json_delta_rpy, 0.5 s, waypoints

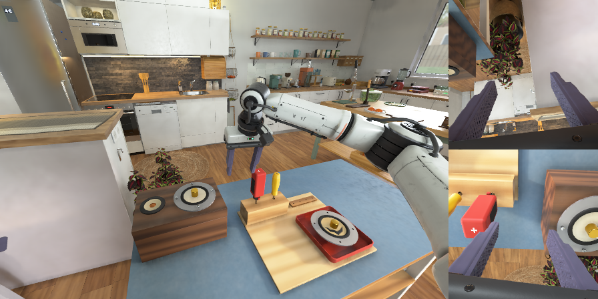R 554 -346 270, 25 -6 -97, 31 95 2, 72. L 536 245 307, 74 -20 -64, 26 97 0, 80. Base. Camera 149 -46 598, 77 -45 -45, -50 -87 0

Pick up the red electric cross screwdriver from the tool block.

{"right": {"position": {"x": -45.7, "y": -73.3, "z": 17.5}, "rotation": {"roll": -3.2, "pitch": -5.9, "yaw": 6.5}}, "left": {"position": {"x": 0.0, "y": 0.2, "z": 0.1}, "rotation": {"roll": 0.1, "pitch": 0.0, "yaw": 0.1}}, "base": {"forward": 0.1, "left": 0.0, "turn_left": 0.0}}
